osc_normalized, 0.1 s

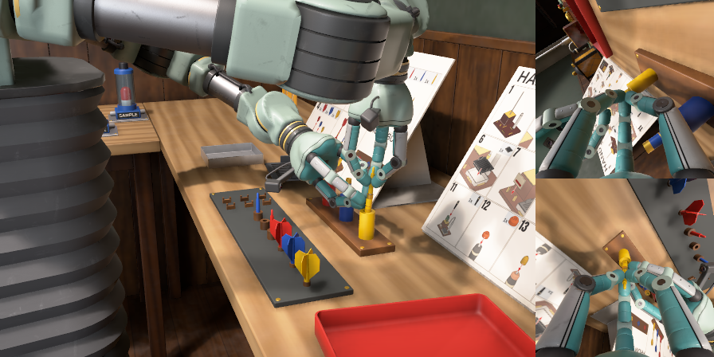R 574 -187 894, -1 10 -100, -22 97 10, 1, tips 0 -9 146, 8 4 146, -8 4 146. L 570 -163 855, 18 -91 -38, -7 37 -93, 0, tips 0 8 146, 8 -2 147, -6 -3 146. Base. Camera 82 -823 1164, 42 85 -32, 89 -45 -1

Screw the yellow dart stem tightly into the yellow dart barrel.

[-0.003, -0.001, 0.003, -0.003, 0.034, -0.358, 1.00, 0.000, 0.000, 0.000, 0.000, 0.000, 0.000, 0.000, 0.000, 0.000, 0.000, 0.000, 0.000, 0.000, 0.000, 0.000, 0.99, 0.000, 0.000, 0.000, 0.000, 0.000, 0.000, 0.000, 0.000, 0.000, 0.000, 0.000, 0.000]
